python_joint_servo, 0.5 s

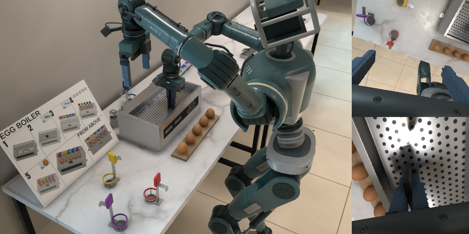R joints 103 11 -104 89 -76 78 -7, 445 13 133, 0 1 -100, 99 -15 -1, 8. L joints -16 139 36 76 135 -108 17, 407 357 456, 0 0 -100, 0 -100 0, 110. Torso joints 374. Base. Camera -84 1220 1005, 31 -75 -59, -92 -38 -1
right.servo_j([1.798, 0.197, -1.816, 1.557, -1.334, 1.366, -0.114])
right.gripper.move(0.008)
left.servo_j([-0.287, 2.428, 0.629, 1.323, 2.352, -1.890, 0.290])
left.gripper.move(0.110)
torso.move(0.374)
base.move(0.000, 0.000, 0.000)

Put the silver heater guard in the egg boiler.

right.servo_j([1.730, 0.187, -1.863, 1.557, -1.402, 1.300, -0.098])
right.gripper.move(0.000)
left.servo_j([-0.286, 2.427, 0.629, 1.325, 2.352, -1.890, 0.291])
